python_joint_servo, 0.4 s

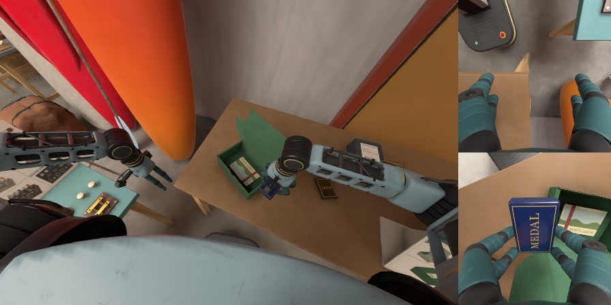R joints 60 44 -83 123 61 -89 21, 362 -116 160, 5 0 -100, 55 84 2, 50, tips 18 -33 131, 19 33 131, -19 33 131, -19 -33 131. L joints -19 101 -16 129 75 -57 -61, 311 352 141, 0 0 -100, 26 97 0, 112, tips 18 66 131, 19 -66 131, -19 -66 131, -19 67 131. Torso joints 773. Base. Head 10 57. Camera 122 13 700, 53 9 -84, 17 -98 0
right.servo_j([1.047, 0.772, -1.452, 2.147, 1.071, -1.553, 0.366])
right.gripper.move(0.050)
right.move_thumb(0.018, -0.033, 0.131)
right.move_index(0.019, 0.033, 0.131)
right.move_middle(-0.019, 0.033, 0.131)
right.move_ring(-0.019, -0.033, 0.131)
left.servo_j([-0.327, 1.756, -0.271, 2.257, 1.311, -0.996, -1.067])
left.gripper.move(0.112)
left.move_thumb(0.018, 0.066, 0.131)
left.move_index(0.019, -0.066, 0.131)
left.move_middle(-0.019, -0.066, 0.131)
left.move_ring(-0.019, 0.067, 0.131)
torso.move(0.773)
base.move(0.000, 0.000, 0.000)
head.move(0.174, 0.996)

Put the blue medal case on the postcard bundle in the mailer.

right.servo_j([1.068, 0.341, -1.508, 1.636, 0.914, -1.590, 0.483])
right.gripper.move(0.036)
right.move_thumb(0.018, -0.018, 0.128)
right.move_index(0.019, 0.009, 0.125)
right.move_middle(-0.019, 0.009, 0.125)
right.move_ring(-0.019, -0.009, 0.125)
left.servo_j([-0.325, 1.759, -0.275, 2.257, 1.313, -0.992, -1.068])
